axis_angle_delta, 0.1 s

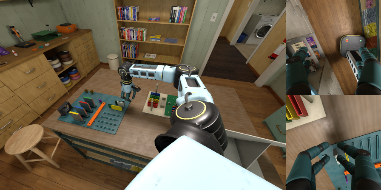R 469 -436 133, -1 0 -100, -5 100 0, 17, tips 19 -17 131, 19 16 131, -19 16 131, -19 -16 131. L 300 357 231, 0 0 -100, 0 -100 0, 112, tips 19 66 131, 19 -66 131, -19 -66 131, -19 66 131. Base. Head -55 44. Camera 100 -68 660, 41 -59 -70, -82 -57 0

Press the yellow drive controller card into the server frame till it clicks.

right position: 5.9 4.8 -2.0; rotation: 0.00 0.00 1.00 14.0; gripper: 1.8; thumb: 0.0 0.0 0.0; index: 0.0 0.1 0.0; middle: 0.0 0.1 0.0; ring: 0.0 -0.1 0.0
left position: 0.0 0.0 0.0; rotation: -0.87 0.49 0.02 0.1
base: 0.0 0.0 0.0
